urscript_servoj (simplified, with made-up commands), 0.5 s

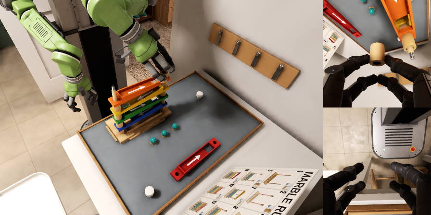R joints -9 -52 12 117 31 -99 -51, 134 -185 799, -9 0 -100, 0 100 0, 44, tips 18 -30 146, 18 30 147, -18 30 146, -18 -30 147. L joints -52 -25 79 56 34 -165 80, 396 29 1055, 32 54 -78, -86 51 0, 19, tips 18 17 147, 18 -18 147, -18 -5 142, -18 7 142. Torso joints 822. Base. Camera 751 -303 1446, -48 44 -76, 62 78 6
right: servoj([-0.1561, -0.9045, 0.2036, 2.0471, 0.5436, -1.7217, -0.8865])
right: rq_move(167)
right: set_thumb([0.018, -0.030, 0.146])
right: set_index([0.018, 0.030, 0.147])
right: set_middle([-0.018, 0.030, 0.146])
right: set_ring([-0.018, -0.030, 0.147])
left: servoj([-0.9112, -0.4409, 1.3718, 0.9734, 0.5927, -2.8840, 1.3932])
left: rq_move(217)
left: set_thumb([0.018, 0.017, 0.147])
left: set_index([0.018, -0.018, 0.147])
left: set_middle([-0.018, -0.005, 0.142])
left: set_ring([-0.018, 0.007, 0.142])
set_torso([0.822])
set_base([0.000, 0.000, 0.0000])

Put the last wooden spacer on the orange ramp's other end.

right: servoj([-0.1560, -0.8892, 0.1749, 2.0637, 0.5455, -1.7255, -0.8850])
right: set_middle([-0.018, 0.029, 0.146])
left: servoj([-1.1911, -0.3099, 1.5077, 0.6751, 0.5041, -2.7924, 1.3320])
left: rq_move(248)
left: set_thumb([0.018, 0.004, 0.142])
left: set_index([0.018, 0.001, 0.139])
left: set_middle([-0.018, 0.000, 0.140])
left: set_ring([-0.018, 0.001, 0.140])
